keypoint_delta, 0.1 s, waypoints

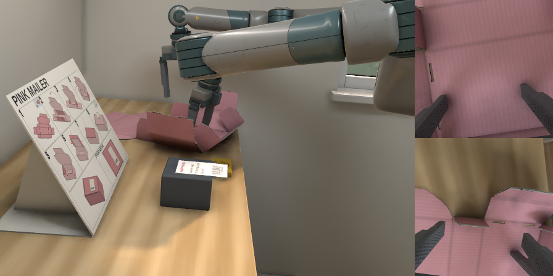R -48 366 1568, 14 99 -6, 91 -15 -38, 127. L -2 459 1391, -16 98 7, 38 0 92, 120. Base. Camera 475, 2 31 95, 100 -8 0

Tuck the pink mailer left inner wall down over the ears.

R506545502496498500497502500 L500514500502499503498499495 B500500500
